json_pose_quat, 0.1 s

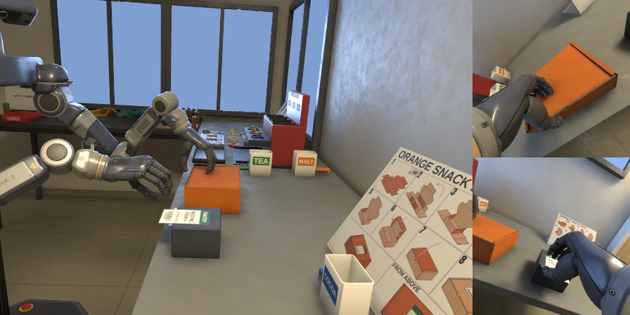R 523 -164 903, 57 27 -77, 81 -2 59, 25, tips 15 27 125, 21 67 126, 4 67 125, -12 67 121, -28 69 109. L 581 129 873, -2 0 -100, -100 5 2, 59, tips 15 -9 124, 21 -82 125, 4 -84 125, -12 -85 122, -28 -87 109. Base. Camera 698 -956 1204, 1 97 -25, 100 1 6
{"right": {"position": [0.523, -0.164, 0.903], "rotation": [0.126, 0.640, 0.690, 0.313], "gripper": 0.025, "thumb": [0.015, 0.027, 0.125], "index": [0.021, 0.067, 0.126], "middle": [0.004, 0.067, 0.125], "ring": [-0.012, 0.067, 0.121], "little": [-0.028, 0.069, 0.109]}, "left": {"position": [0.581, 0.129, 0.873], "rotation": [0.006, 0.690, -0.724, -0.006], "gripper": 0.059, "thumb": [0.015, -0.009, 0.124], "index": [0.021, -0.082, 0.125], "middle": [0.004, -0.084, 0.125], "ring": [-0.012, -0.085, 0.122], "little": [-0.028, -0.087, 0.109]}, "base": [0.000, 0.000, 0.000]}

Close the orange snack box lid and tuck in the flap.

{"right": {"position": [0.504, -0.192, 0.897], "rotation": [0.176, 0.610, 0.687, 0.353], "thumb": [0.015, 0.026, 0.125], "ring": [-0.013, 0.068, 0.122]}, "left": {"position": [0.581, 0.129, 0.869], "rotation": [0.009, 0.690, -0.724, -0.010], "gripper": 0.062, "index": [0.021, -0.088, 0.125], "middle": [0.004, -0.085, 0.126], "little": [-0.027, -0.087, 0.109]}}
